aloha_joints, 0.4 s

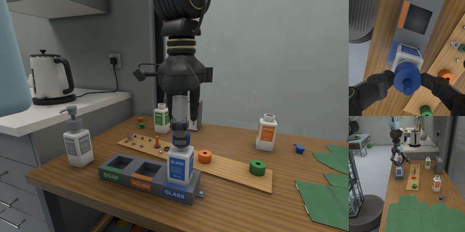R joints 6 34 -5 137 19 8 -44, 493 -78 169, 3 -1 -100, 97 25 3, 35, tips 0 -30 176, 30 95 176, 0 28 178, -30 108 170. Torso joints 643. Base. Camera 130 -193 339, 89 33 -32, 35 -94 0
[0.104, 0.593, -0.082, 2.389, 0.335, 0.137, -0.759, 0.23, 0.000, -0.030, 0.176, 0.030, 0.095, 0.176, 0.000, 0.028, 0.178, -0.030, 0.108, 0.170, 0.643, 0.000, 0.000, 0.000]

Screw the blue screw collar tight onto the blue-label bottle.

[-0.091, 0.617, -0.278, 2.382, 0.761, 0.194, -0.294, 0.13, 0.000, -0.019, 0.172, 0.030, 0.095, 0.176, 0.000, 0.011, 0.172, -0.030, 0.109, 0.169, 0.644, 0.000, 0.000, 0.000]
